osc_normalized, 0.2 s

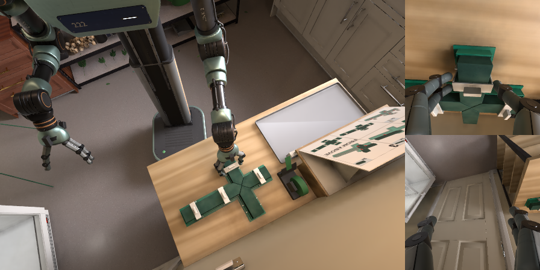R 408 -273 246, 60 1 -80, -12 99 -8, 126, tips 0 -75 146, 12 74 147, -12 74 147. L 442 315 49, 33 12 -94, -37 93 -1, 71, tips 0 45 145, 12 -44 146, -12 -44 146. Base. Camera 635 241 943, -37 -4 -93, 9 99 -7

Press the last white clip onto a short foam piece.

[0.000, 0.000, 0.000, 0.000, 0.000, 0.000, -1.00, 0.000, 0.000, 0.000, 0.000, 0.000, 0.000, 0.000, 0.000, 0.000, 0.000, 0.000, 0.000, 0.000, 0.000, 0.000, -0.21, 0.000, -0.007, 0.000, 0.000, 0.000, 0.000, 0.000, 0.000, 0.000, 0.000, 0.000, 0.000]
